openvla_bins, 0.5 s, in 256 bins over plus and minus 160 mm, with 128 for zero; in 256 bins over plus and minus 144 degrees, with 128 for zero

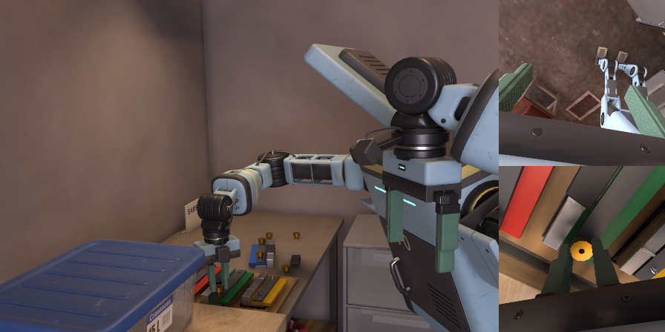R -79 309 1308, 3 98 18, 89 -11 45, 24. L 220 105 661, 4 98 17, -21 -16 96, 110. Base. Camera 589, -3 -98 -17

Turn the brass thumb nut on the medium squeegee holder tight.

127 128 128 128 128 128 78 128 128 128 128 128 128 255 128 128 128
